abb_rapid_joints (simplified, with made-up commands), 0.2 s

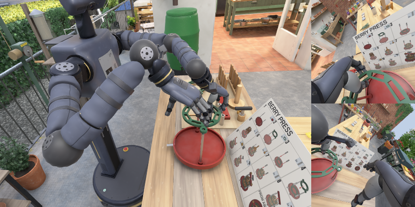R joints 74 57 -44 111 -115 98 -139, 538 -290 387, 0 0 -100, 100 0 0, 96, tips 15 -12 123, 21 106 124, 4 106 125, -13 107 122, -28 104 102. L joints 90 -6 -90 60 57 -92 95, 632 -76 247, -5 -6 -100, -87 -49 7, 20, tips 15 -29 124, 24 -64 125, 7 -65 125, -10 -43 56, -22 -41 51. Torso joints 738. Base. Camera 598 -703 745, -28 75 -59, 95 28 -10
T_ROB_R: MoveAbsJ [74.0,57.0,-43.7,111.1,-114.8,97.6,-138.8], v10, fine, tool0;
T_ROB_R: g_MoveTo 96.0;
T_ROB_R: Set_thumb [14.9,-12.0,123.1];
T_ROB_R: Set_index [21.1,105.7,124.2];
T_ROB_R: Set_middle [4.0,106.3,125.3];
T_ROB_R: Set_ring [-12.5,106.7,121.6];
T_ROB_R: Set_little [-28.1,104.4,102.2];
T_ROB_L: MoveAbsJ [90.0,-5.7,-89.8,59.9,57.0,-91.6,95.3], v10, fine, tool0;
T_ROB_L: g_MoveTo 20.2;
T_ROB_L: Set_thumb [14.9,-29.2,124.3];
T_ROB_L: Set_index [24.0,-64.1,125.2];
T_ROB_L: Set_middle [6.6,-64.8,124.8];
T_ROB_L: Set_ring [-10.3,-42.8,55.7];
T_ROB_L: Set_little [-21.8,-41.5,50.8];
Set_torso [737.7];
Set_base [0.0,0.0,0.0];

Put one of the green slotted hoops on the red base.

T_ROB_L: MoveAbsJ [88.2,-5.7,-90.3,59.8,55.9,-90.6,95.9], v100, fine, tool0;
T_ROB_L: g_MoveTo 5.2;
T_ROB_L: Set_thumb [20.1,-65.2,108.3];
T_ROB_L: Set_index [21.5,-46.1,118.2];
T_ROB_L: Set_middle [5.5,-50.1,118.8];
T_ROB_L: Set_ring [-10.6,-42.3,56.0];
T_ROB_L: Set_little [-21.4,-41.4,50.9];
